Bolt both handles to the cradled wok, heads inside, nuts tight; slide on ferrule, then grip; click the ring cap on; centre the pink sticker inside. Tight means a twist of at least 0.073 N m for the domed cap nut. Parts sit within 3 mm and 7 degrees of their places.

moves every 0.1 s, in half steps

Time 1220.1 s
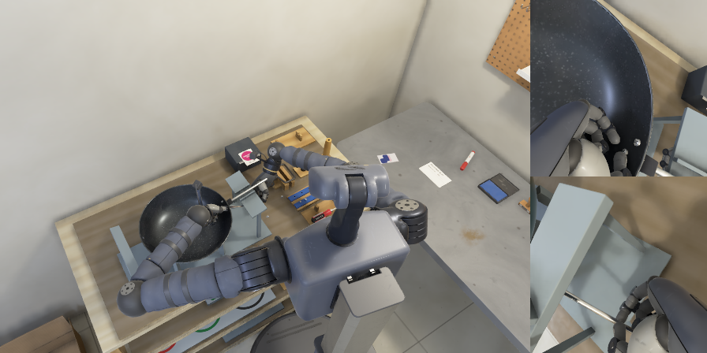C552 R498854485506541409438572529000t518542605i519556607m507545563r489543556l478542551e577800481 L465833468569554548571437469003t518467606i518439607m507457574r490460566l479461560e415786364

R507502503521514512500 L492492494
R513504506533522519500 L487474490
R514504504543526526500e612508509 L483454488
R515502505549528528500e609506501 L478430486
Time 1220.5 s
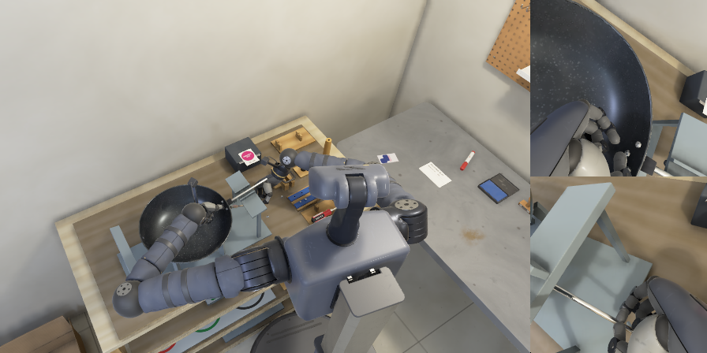C552 R499856487483564425435550557000t518542605i519556607m507545563r489543556l478542551e597802483 L461826466569554548571437469003t518467606i518439607m507457574r490460566l479461560e414781361

R514504502549530528500e596510491 L476414485
R511506500544528529500 L480424486
R511504500542526528500 L486446492
R519502506542526528500 L493470497
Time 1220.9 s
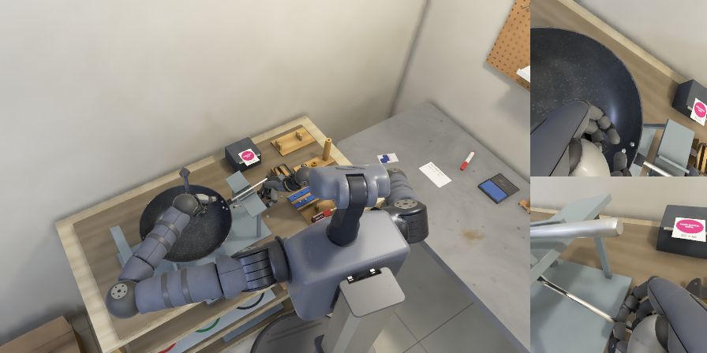C552 R501857489456578456443514581000t518542605i519556607m507545563r489543556l478542551e615806480 L457811463569554549571437469003t518467606i518439607m507457574r490460566l479461560e414770357

R529498513542526528500
R549492527539524524500
R566486539535522520500
R571482543532518517500
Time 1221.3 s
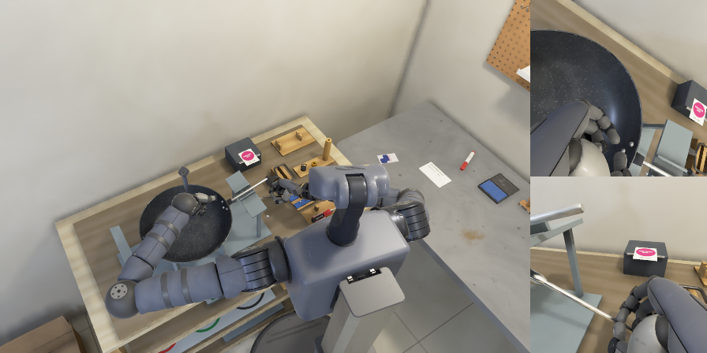C552 R512855496437577486458482589000t518542605i519556607m507545563r489543556l478542551e630817466 L457811463569554548571437469003t518467606i518439607m507457574r490460566l479461560e414770356

R567484541530512516500
R547486532522492510500 L500500500
R524490520511470500500
R510492516504462495500
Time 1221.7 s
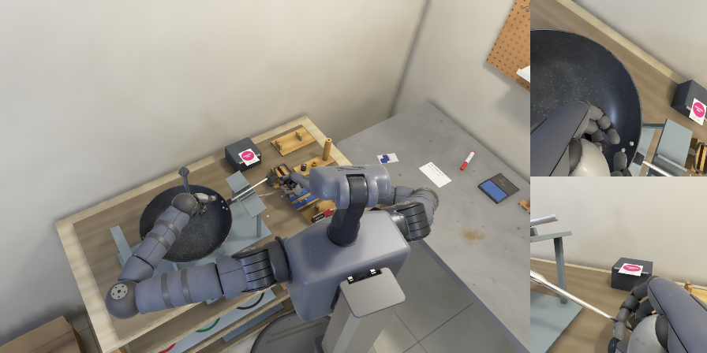C552 R521852502435575490450468580000t518542605i519556607m507545563r489543556l478542551e640813464 L457811463569554548571437469003t518467606i518439607m507457574r490460566l479461560e414770356

R506494511501464494500
R503494508501466494500
R503492508501466494500
R505494509501466494500
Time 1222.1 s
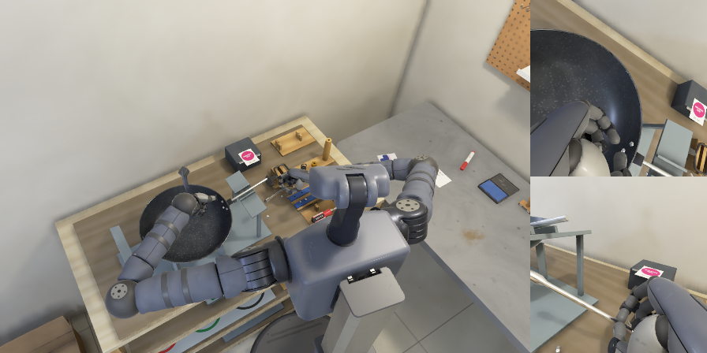C552 R521851503443578474430469564000t518542605i519556607m507545563r489543556l478542551e636789480 L457811463569554548571437469003t518467606i518439607m507457574r490460566l479461560e414770356

R506494511501466494500e440394556
R505494509501462492500
R506494505504452491500
R508490506506448492500e422438526
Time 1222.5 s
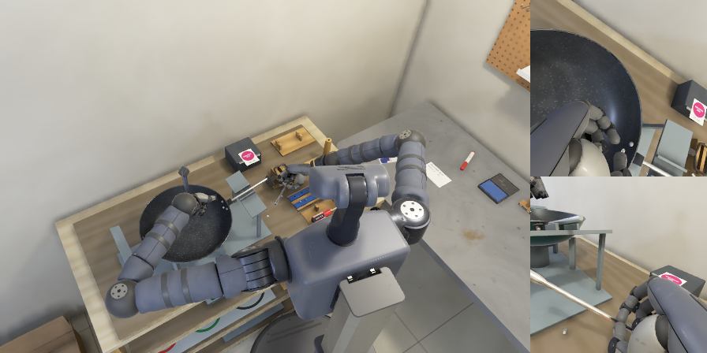C552 R523850504457581461412472538000t518542605i519556607m507545563r489543556l478542551e622769490 L457811463569554548571437469003t518467606i518439607m507457574r490460566l479461560e414770356

R506490505506446492500e434468516 Le500500500
R506492501507446490500e443492509 Le500502500
R508494501507446490500e447504507
R506494501505462494500e465510504
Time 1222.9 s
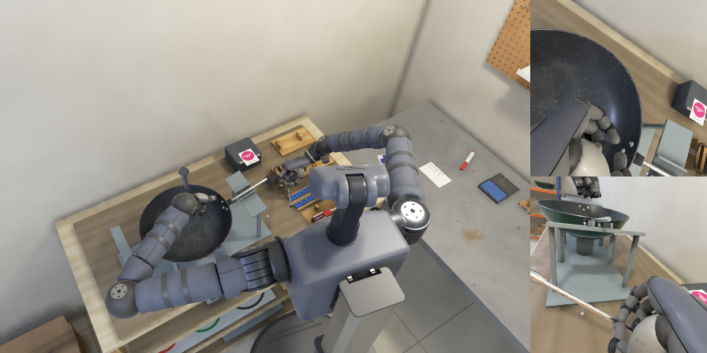C552 R526848505480586453403478500000t518542605i519556607m507545563r489543556l478542551e609765493 L457811463569554548571437469003t518467606i518439607m507457574r490460566l479461560e414770356

R503496499501482498500
hold
hold
hold
hold
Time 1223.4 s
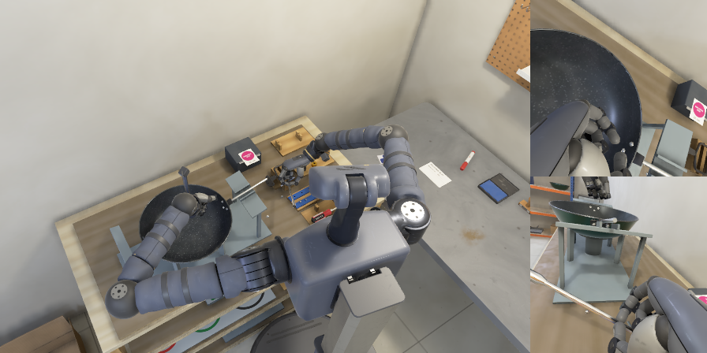C552 R526848505482586452403478496000t518542605i519556607m507545563r489543556l478542551e607766493 L457811463569554548571437469003t518467606i518439607m507457574r490460566l479461560e414770356

hold
R498500499
hold
hold
R500500500500498500500
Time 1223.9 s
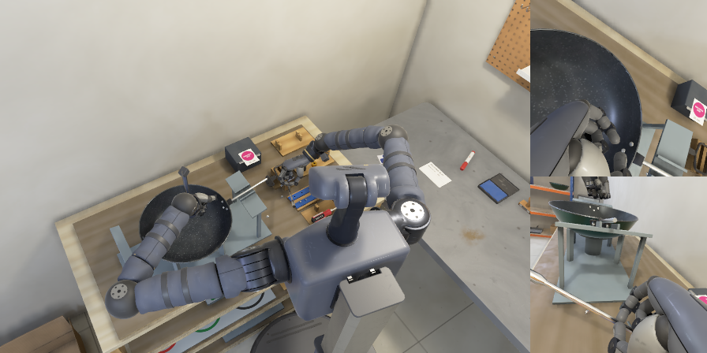C552 R526848505482586452403478496000t518542605i519556607m507545563r489543556l478542551e607767493 L457811463569554548571437469003t518467606i518439607m507457574r490460566l479461560e414770356

R503496497503478497500e482508501
R508492497508458497500e466518502
R511490496510448498500e461520500
R512492492510446498500e460518497
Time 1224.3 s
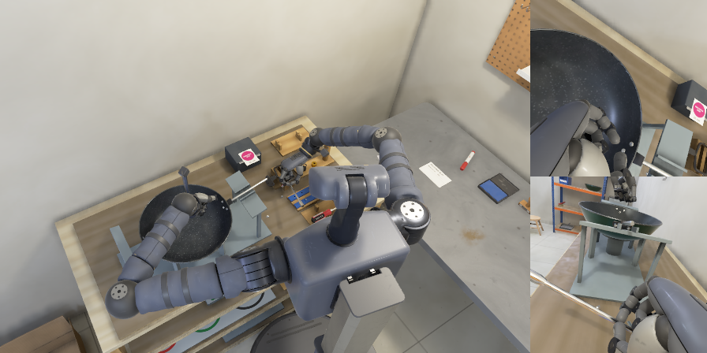C552 R528847504496588453407480470000t518542605i519556607m507545563r489543556l478542551e601770493 L457811463569554548571437469003t518467606i518439607m507457574r490460566l479461560e414770356

R513492491510448498500e457514498
R516492490510448498500e450502499
R516492490509446500500
R514490489509446500500
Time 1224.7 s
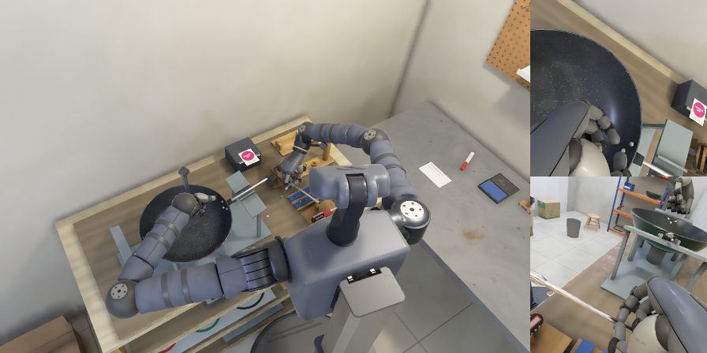C552 R532846503514592462426484435000t518542605i519556607m507545563r489543556l478542551e592770493 L457811463569554548571437469003t518467606i518439607m507457574r490460566l479461560e414770356

R517492486508448501500
R521492483509448504500e486490498
R523492482509448504500e496490498
R524490480509448504500
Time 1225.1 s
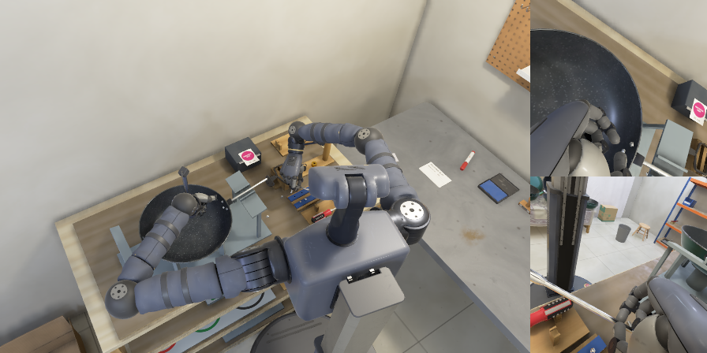C552 R537844500524594477458488410000t518542605i519556607m507545563r489543556l478542551e587768492 L457811463569554548571437469003t518467606i518439607m507457574r490460566l479461560e414770356

R524492480507448503500e503486499
R522492479506446505500e502488501
R524492480506448507500
R527490479506448507500
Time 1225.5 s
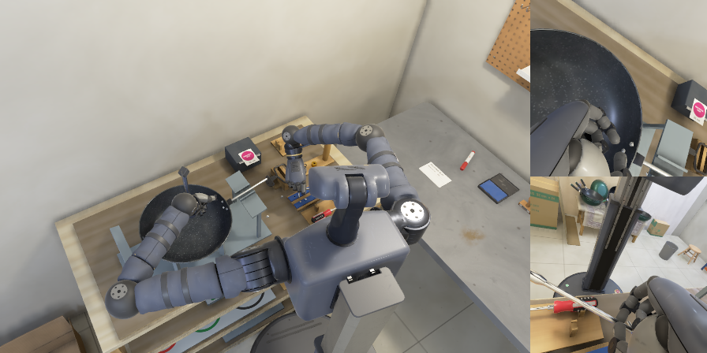C552 R542843496525596492497493400000t518542605i519556607m507545563r489543556l478542551e588765493 L457811463569554548571437469003t518467606i518439607m507457574r490460566l479461560e414770356

R530492478505448509500
R530492476503448508500
R530492476503448508500
R527496479503452508500
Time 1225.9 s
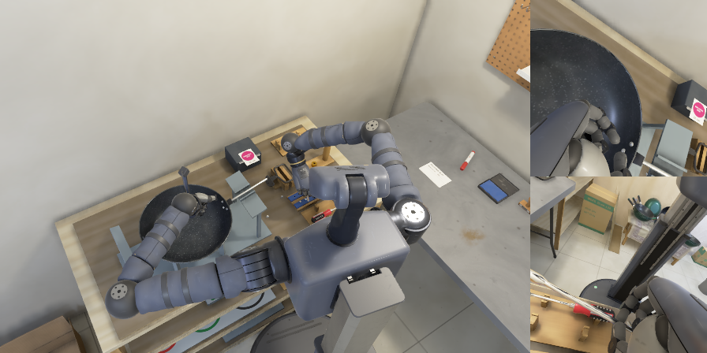C552 R548841492519598505536497407000t518542605i519556607m507545563r489543556l478542551e592759493 L457811463569554548571437469003t518467606i518439607m507457574r490460566l479461560e414770356

R520516485502464505500
R510536492501478503500
R504554495
R503560499500498500500
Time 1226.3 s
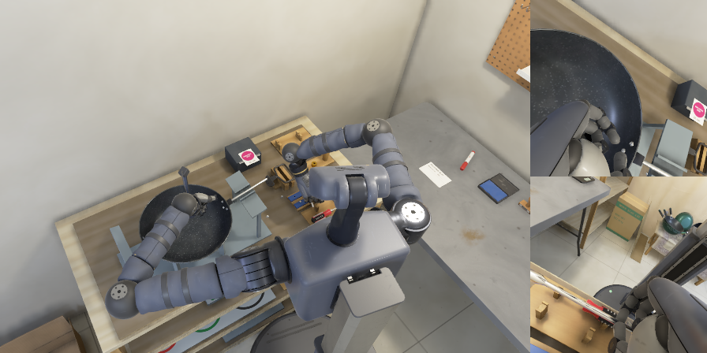C552 R551848490515598509553500415000t518542605i519556607m507545563r489543556l478542551e592761493 L457811463569554548571437469003t518467606i518439607m507457574r490460566l479461560e414770356

R500552500
R500536500
R500518500
hold
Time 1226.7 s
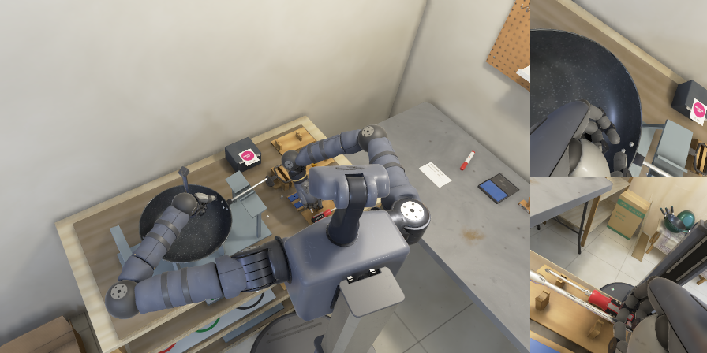C552 R551857490515598509553499415000t518542605i519556607m507545563r489543556l478542551e590767493 L457811463569554548571437469003t518467606i518439607m507457574r490460566l479461560e414770356

hold
hold
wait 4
R501504498
R503510499
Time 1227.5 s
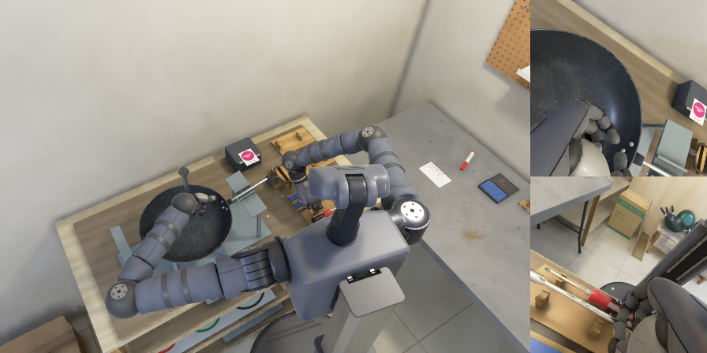C552 R551857490515598509553500415000t518542605i519556607m507545563r489543556l478542551e590767493 L457811463569554548571437469003t518467606i518439607m507457574r490460566l479461560e414770356

R502518501
R500524500
R501522498
R500518500
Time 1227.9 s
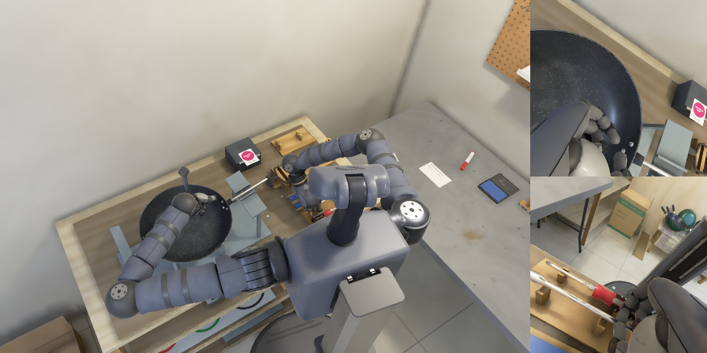C552 R551862490515598509553500415000t518542605i519556607m507545563r489543556l478542551e589770492 L457811463569554548571437469003t518467606i518439607m507457574r490460566l479461560e414770356

R500512500
R501510498
R500508500
R500508500
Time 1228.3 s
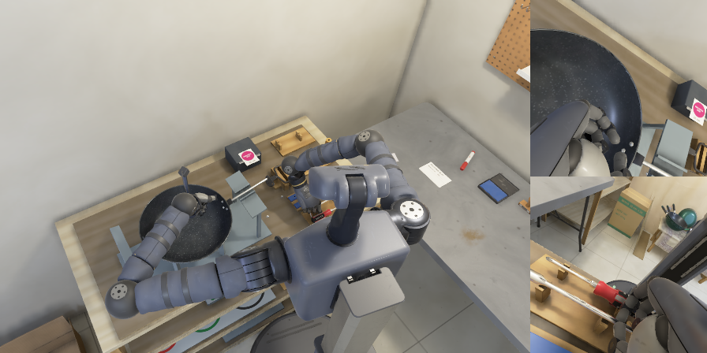C552 R551864490515598509553500415000t518542605i519556607m507545563r489543556l478542551e589772492 L457811463569554548571437469003t518467606i518439607m507457574r490460566l479461560e414770356

R500506500
R500504500
hold
hold
R500502500t502517490i507474477
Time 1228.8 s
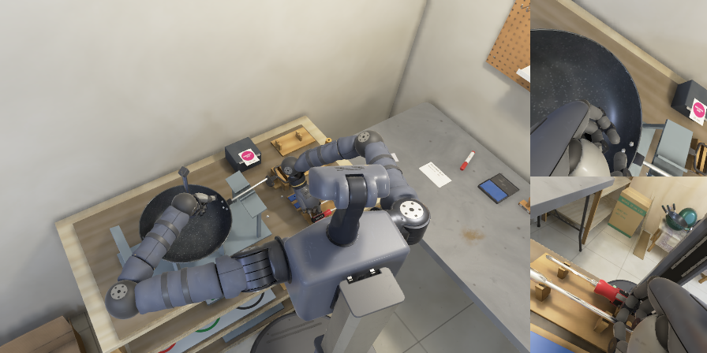C552 R551865490515598509553500415000t518542605i519556607m507545563r489543556l478542551e588772492 L457811463569554548571437469003t518467606i518439607m507457574r490460566l479461560e414770356

Rt500506497i502489494
Rt500499500i500501500
Rt500498500i499503500
Rt500497500i498504500
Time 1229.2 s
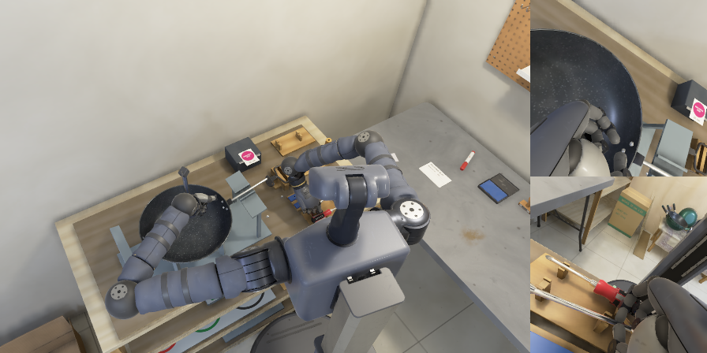C552 R551865490515598509553500415000t518539606i519557607m507545563r489543556l478542551e588772492 L457811463569554548571437469003t518467606i518439607m507457574r490460566l479461560e414770356

Rt500496501i499504500
Rt500491501i499507500m500499505r500498503l501498502
Rm500497506r500499503l500499503
Rm499500507r500498506l501498505
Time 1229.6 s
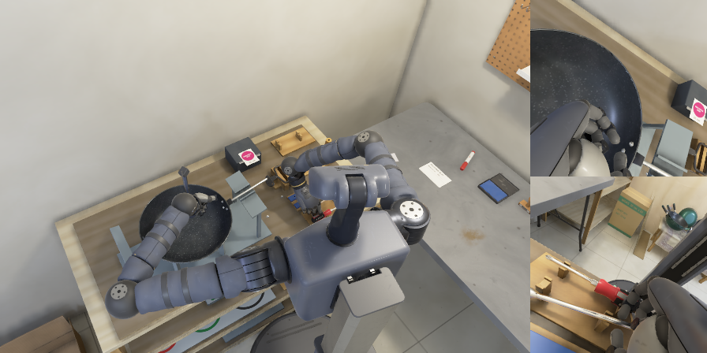C552 R551865490515598509553500415006t518531606i518563607m507543567r490542559l478541553e588772492 L457811463569554548571437469003t518467606i518439607m507457574r490460566l479461560e414770356

Ri499503501m499500506r500499503l500499503
Rm499500506r500500502
Rm500501507r500500502l500500502
Ri499502501m500501507
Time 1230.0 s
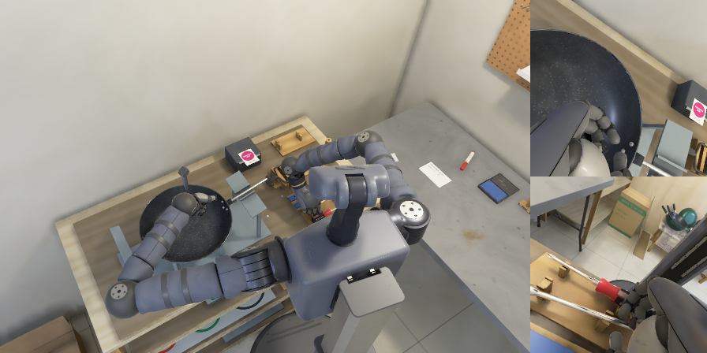C552 R551865490515598509553499415008t518530607i518564607m506543574r490541562l478540556e588772492 L457811463569554548571437469003t518467606i518439607m507457574r490460566l479461560e414770356

Rr500500502
Rr500500502l501500502
Ri499502501m500501501
hold
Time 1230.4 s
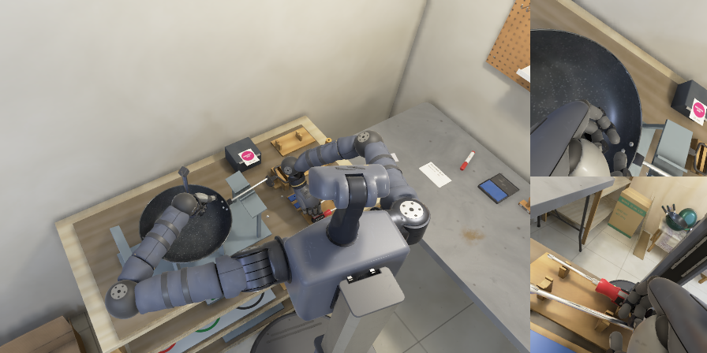C552 R551865490515598509553499415009t518530607i518564608m506544579r490541565l479539559e588772492 L457811463569554548571437469003t518467606i518439607m507457574r490460566l479461560e414770356

Rm500501500r500499501
Ri499502501m500501499
hold
hold
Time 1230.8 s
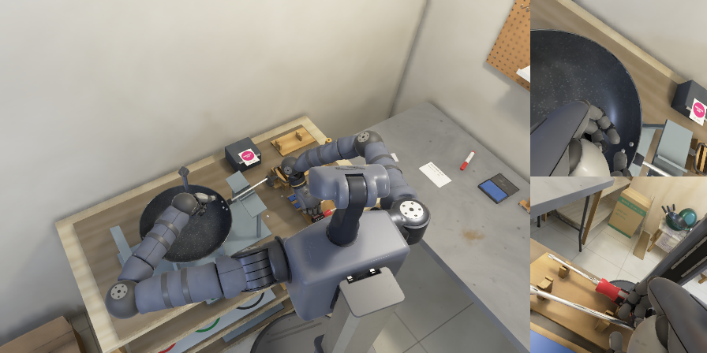C552 R551865490515598509553499415010t518530607i517564608m506545578r490540566l479539559e588772492 L457811463569554548571437469003t518467606i518439607m507457574r490460566l479461560e414770356

Rm500500499
Rt500505500i500496500m500499497
Ri501495500
Ri501495500m500499498
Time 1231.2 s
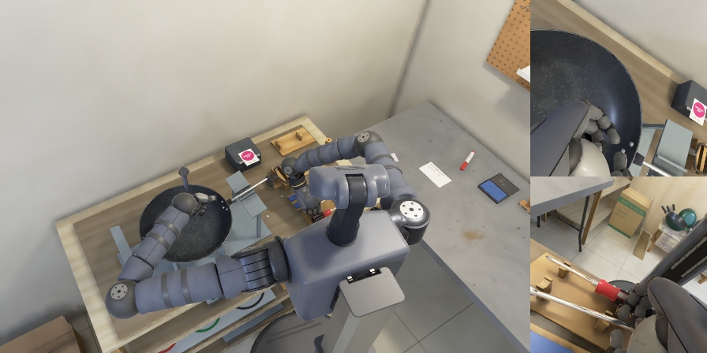C552 R551865490515598509553499415004t518533607i518561608m506544575r490540566l479539559e588772492 L457811463569554548571437469003t518467606i518439607m507457574r490460566l479461560e414770356

Rt500502500i501495500
Ri501495500
Rt500501500i500494500
Rt500502500i500499500
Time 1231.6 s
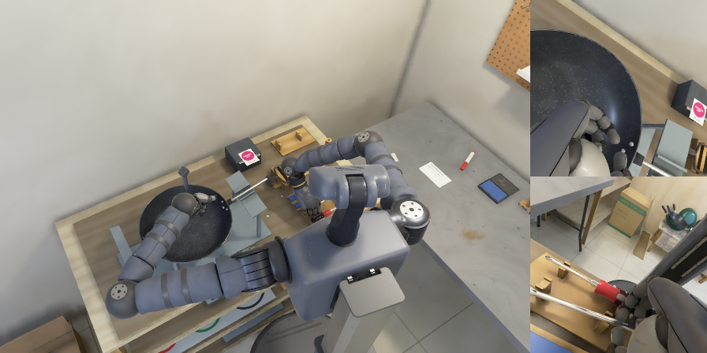C552 R551865490515598509553500415000t518536607i519556609m506544574r490540566l479539559e588772492 L457811463569554548571437469003t518467606i518439607m507457574r490460566l479461560e414770356

Rt500503500i500500499
Rt500503500
Rt500503500
Rt500501498i500497498
Rt502514490i503484490m500500498r500500498l500500499
Rt504524480i506475480m500500497r500500497l500500497
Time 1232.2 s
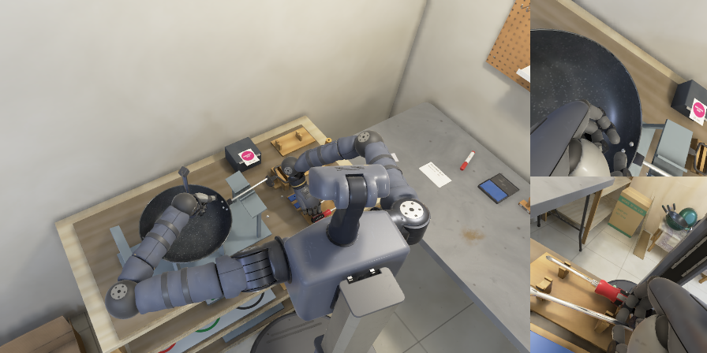C552 R551865490515598509553500415000t518539606i519555608m506544574r490540565l479539559e588772492 L457811463569554548571437469003t518467606i518439607m507457574r490460566l479461560e414770356

Rt505528476i507473475m500500497l501500497
Rt505525482i506477481m500500497r500500497
Rt504521486i505480484m500500497r500500497l501501498
Rt504521485i504481485m500500497l500500498
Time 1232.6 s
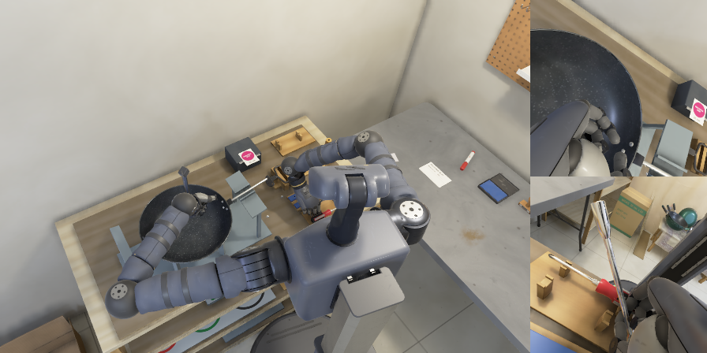C552 R551865490515598509553500415000t517542604i519551607m506544569r490540562l479540556e588772492 L457811463569554548571437469003t518467606i518439607m507457574r490460566l479461560e414770356

Rt505524481i506477481m500500497r500500497l500500498
Rt506527477i506475477m500500497r500501497l500500498
Rm500500497l500501498
Rt506525480i506476479m500500497r500501497l500501498
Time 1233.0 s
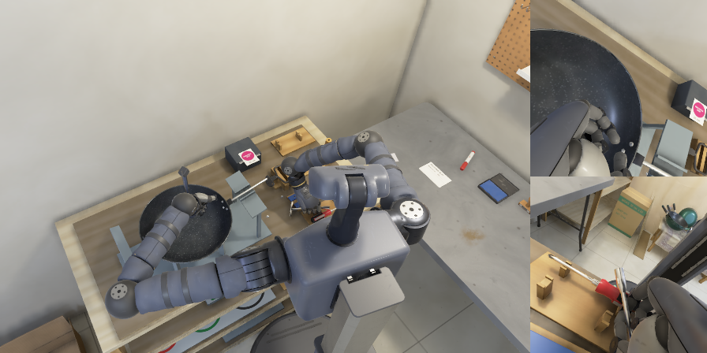C552 R551865490515598509553500415000t517543605i519551607m506545565r490541558l478540553e588772492 L457811463569554548571437469003t518467606i518439607m507457574r490460566l479461560e414770356

Rt505521484i505479483m500500497l500501498
Rt505521485i505480484m500501498r500501498l500501498
Rt504520486i504481485m500500499r500502499l500501499
Rt505523482i505478481m500500501r500502500l501500500
Rt506524481i506478480r500501501l501500501
Rt505523481
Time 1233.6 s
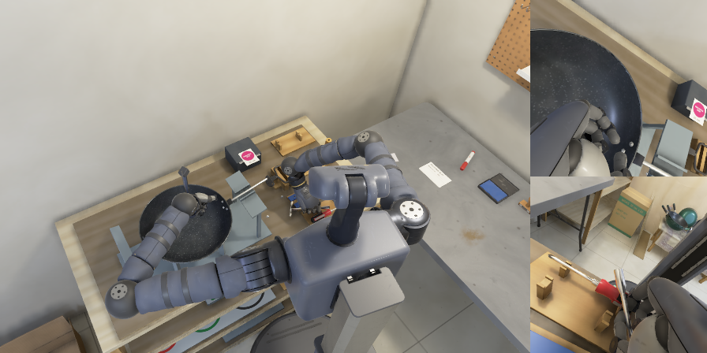C552 R551865490515598509553500415000t517543606i519551608m507545564r490543557l479542551e588772492 L457811463569554548571437469003t518467606i518439607m507457574r490460566l479461560e414770356

Rt504520484i505481484m500501498r499501498l500501499
Rt504517486i505484486
Rt503514489i504487489m500501497l500501498
Rt503511490i504489490m500501497r500501498l500501498
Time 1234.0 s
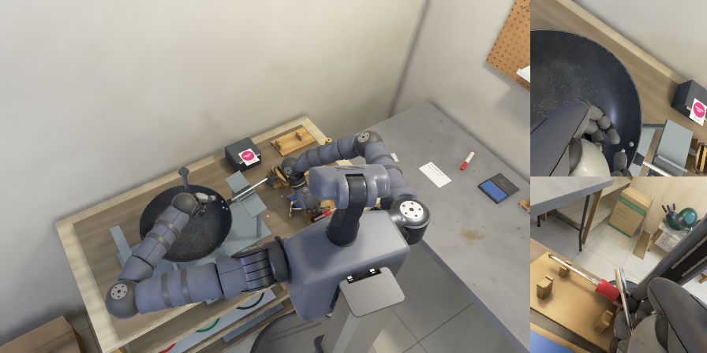C552 R551865490515598509553500415000t517543605i519551608m507546561r489544555l478543550e588772492 L457811463569554548571437469003t518467606i518439607m507457574r490460566l479461560e414770356

Rt502509493i503492493r500501498l499501498
Rt501504496i502496496m500501498r500501498
Rt501499499i501501500r500501498
Rt500497500i501502501m500499502r500500501l501499502
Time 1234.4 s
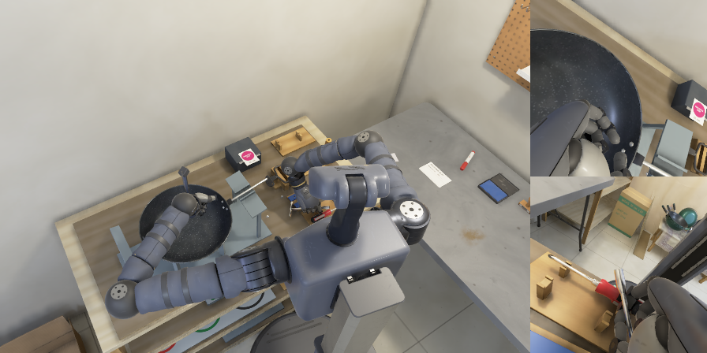C552 R551865490515598509553500415000t517541604i521553607m507546559r490544553l477544548e588772492 L457811463569554548571437469003t518467606i518439607m507457574r490460566l479461560e414770356

Rm500498505r500499504l502498504
Rt500499500m500498506r500498505l502498504
Rt503513492i503487491m500499506r500498505l501498504
Rt505524482i505478480m500500503r500499502
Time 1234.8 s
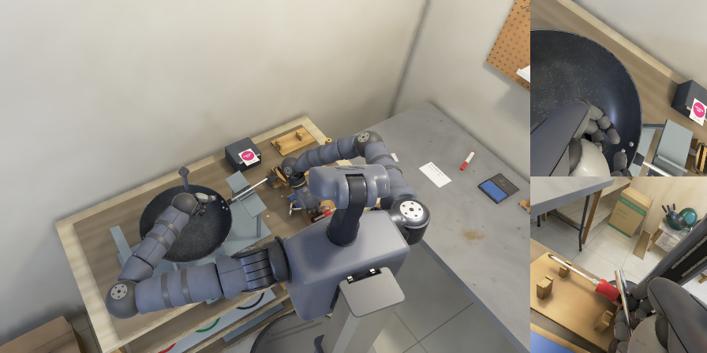C552 R551865490515598509553500415000t517541604i519551606m507544566r490541559l478541553e588772492 L457811463569554548571437469003t518467606i518439607m507457574r490460566l479461560e414770356

Rt506527476i507476475m500501500r500501500l501500500
Rt505524480i506479480m500500497r500501497l500501498
Rt505520484i506482484m500500497
Rt504516488i505485488m500500497l500501498
Rt503512491i504489492m500501497r500501498l500501498
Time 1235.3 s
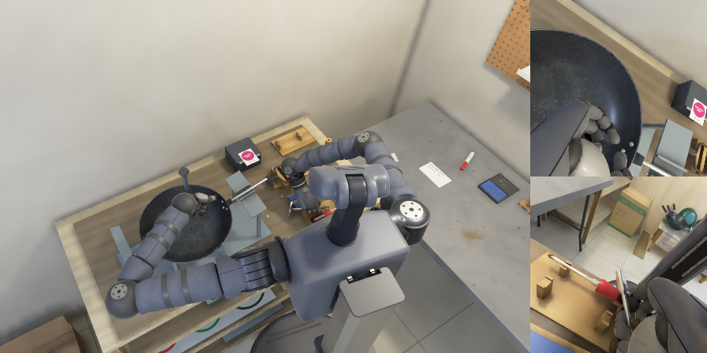C552 R551865490515598509553500415000t517542604i519552606m507545563r490542556l478542551e588772492 L457811463569554548571437469003t518467606i518439607m507457574r490460566l479461560e414770356

Rt501507494i502493494r500501498
Rt501502497i502498498m500501497r500501498l500501498
Rt500497500i501502501r499501498
Rt500497501i501503502m500500501r499500500l500500501
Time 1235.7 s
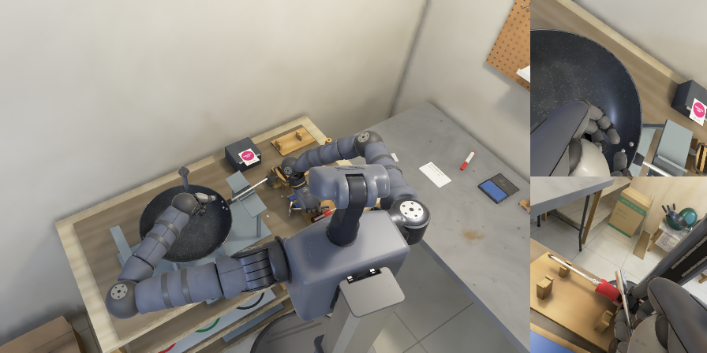C552 R551865490515598509553500415000t517541603i521552606m507546559r490544554l478543549e588772492 L457811463569554548571437469003t518467606i518439607m507457574r490460566l479461560e414770356

Rm500499505r500499503l501498503
Rt501506497i501494496m500498506r500498505l501498504
Rt504519488i504482486m500499505l501498503
Rt506528478i505475476m500500502r500500501l501500501
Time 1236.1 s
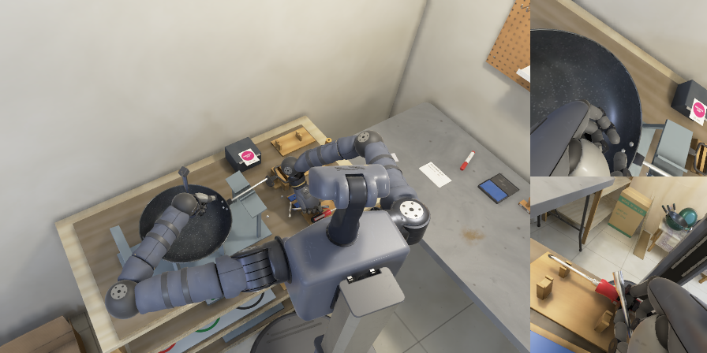C552 R551865490515598509553500415000t517541603i521551605m507544565r490542558l478541553e588772492 L457811463569554548571437469003t518467606i518439607m507457574r490460566l479461560e414770356

Rt506526479i505477479m500501499r500501499l500501499
Rt507527479i507476479m500501497r500501498
Rt507527476i507474476r500501498l500501499
Rt507527476l500500499
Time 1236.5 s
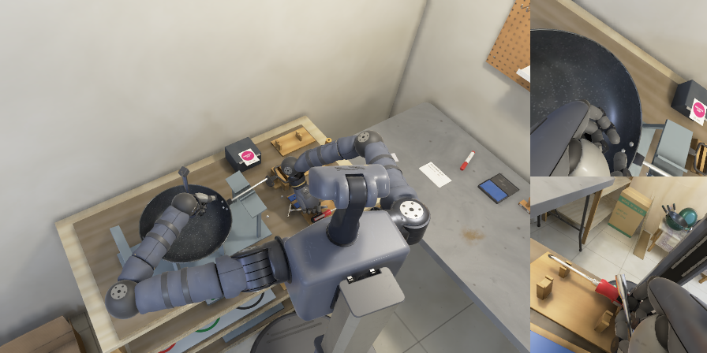C552 R551865490515598509553500415000t516544604i519552607m507545563r490543557l478542552e588772492 L457811463569554548571437469003t518467606i518439607m507457574r490460566l479461560e414770356

Rt508527475
Ri508473475r500500499
Rt507525477i507474477m500500498r500501498l500501499
Rt506522481i506477481m500501497r500501498l500501498
R500498500501506498500t505518485i505481485r500501498
R498496499502512496500t504514488i504485488m500501498r500501498l500501498
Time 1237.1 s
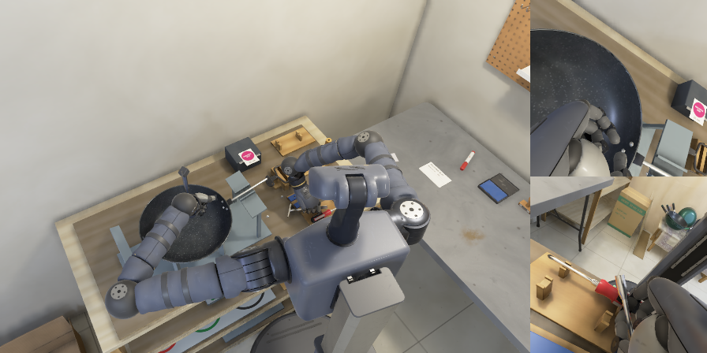C552 R551865490516598509552500414000t516544605i519552607m507546560r490544554l477543549e588772492 L457811463569554548571437469003t518467606i518439607m507457574r490460566l479461560e414770356

R497492497502520496500t503510492i503489492m500501498r499501498
R495490496502524495500t503505495i503493495m500501498r499501498l500501498
R497492497502526495500t502500498i502498499m500501498l500501499
R497494497502528495500t500497500i499502501m500500501r500501500l501499501
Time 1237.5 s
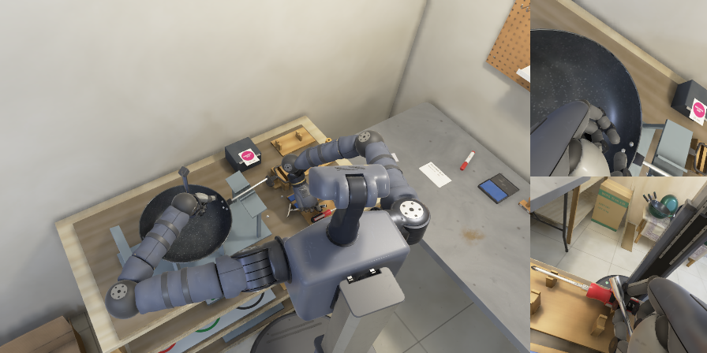C552 R550863489521598508537499407000t518542604i524551606m507547559r490544553l477544547e589772492 L457811463569554548571437469003t518467606i518439607m507457574r490460566l479461560e414770356

R498494495502530495500t501505497i497497498m500498505r500499503l502498504
R498494495501530494500t503515491i501487491m500498506r500499504l502497505
R498494495501530494500t505523483i504479482
R498496495501530494500t506527477i506475477m500500501l500500501
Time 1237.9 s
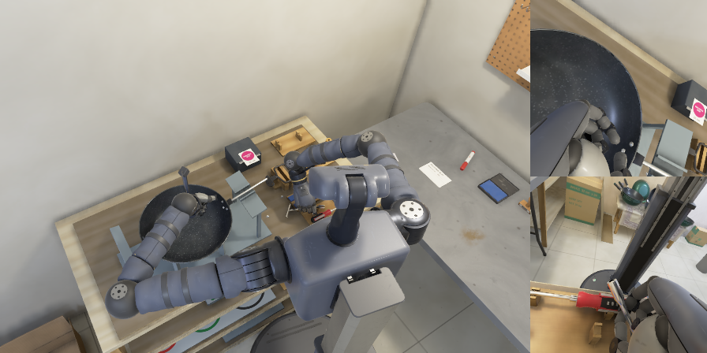C552 R550862488527596503515499401000t516542604i519551606m507544564r490543557l479541552e591773492 L457811463569554548571437469003t518467606i518439607m507457574r490460566l479461560e414770356

R498496495501530494500t507528476i507474476m500500499r500500499
R500496496501530494500t507528475i507474475l500501499
R499496493500530496500
R497498488501530498500t507524478i507476478m500501497r500501498l500501498
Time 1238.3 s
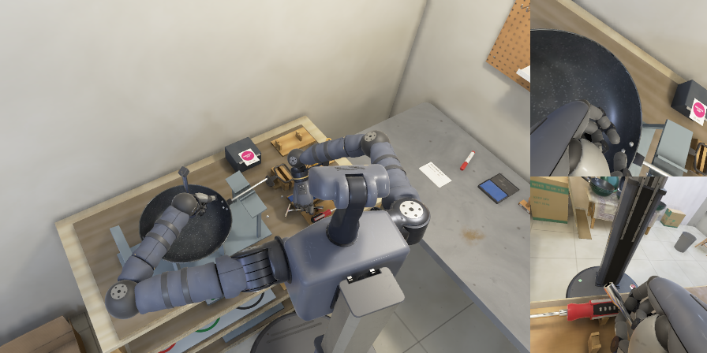C552 R550861486531595497492500400000t516544605i519552607m507544563r490543556l478542551e594773493 L457811463569554548571437469003t518467606i518439607m507457574r490460566l479461560e414770356

R496498485501530498500t506520482i506479482r500501498
R494498484499530497500t505516486i505483486r500501498l500501498
R495500487499530497500t503512490i504487490m500501497r500501498l500501498
R495500487498530499500t503508493i503491493r500501498
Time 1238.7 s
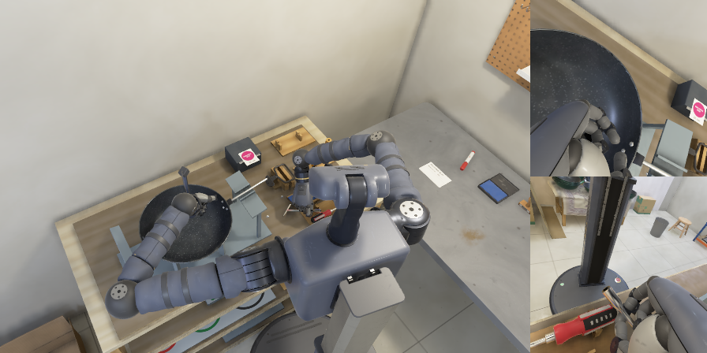C552 R549861483532594490469500405000t516543605i519552607m507546560r490544554l477543549e599773493 L457811463569554548571437469003t518467606i518439607m507457574r490460566l479461560e414770356

R497498488498528499500t502503497i502496497r500501498
R497500488499526497500t501498499i501501500m500501499l500501499
R498500490501518498500t501498500i501502501m500499503r500500502l501499502
R498500495500508500500m500499506r500499504l501498504
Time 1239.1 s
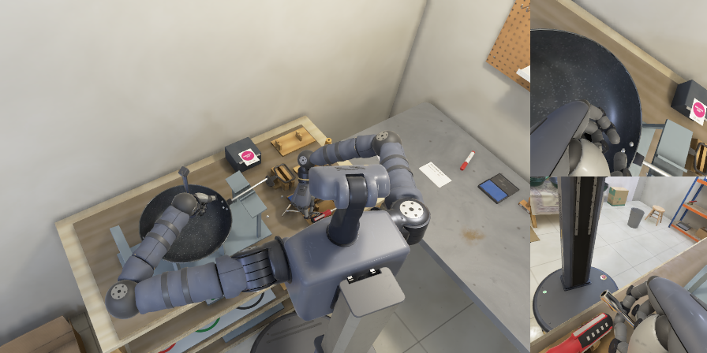C552 R548861480530594484452500412000t517540604i520553607m507546559r490544553l477544548e604773493 L457811463569554548571437469003t518467606i518439607m507457574r490460566l479461560e414770356

Rm500498507r500498505l501497505
Rt502513492i502488491m499499506r500498504l501498504
Rt505524482i505478480m499499503
Rt506527477i507476476m500500499r500501499l501500500
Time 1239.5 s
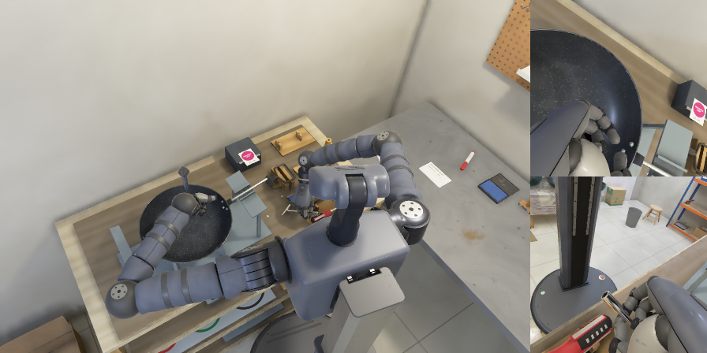C552 R548861480530594483452500412000t517542603i519552606m506544567r490541559l478540553e604773493 L457811463569554548571437469003t518467606i518439607m507457574r490460566l479461560e414770356

Rt505523481i506479481m500500497r500501497l500501498
R497500497500504500500t504519485i505482485
R493500492500512500500t504515488i505485488m500500497r499501498l500501498
R488500488500518500500t503511491i504489492m500501497r499501498l500501498
